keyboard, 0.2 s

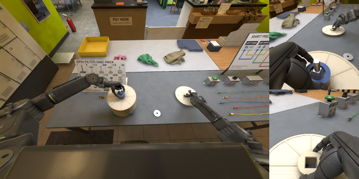R 488 711 420, -23 82 53, 92 0 39, 35, tips 13 6 105, 13 70 105, 5 37 62, -8 34 56, -18 33 50. L -95 522 321, 41 81 -41, -71 0 -71, 30, tips 13 -10 104, 12 -67 105, 5 -38 52, -8 -36 47, -18 -35 43. Base. Head -1 56. Camera 742, 0 83 56, 100 0 0

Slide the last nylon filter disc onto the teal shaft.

R> x2 thumb 0 -2 0 index 0 2 0 L> f8 x15
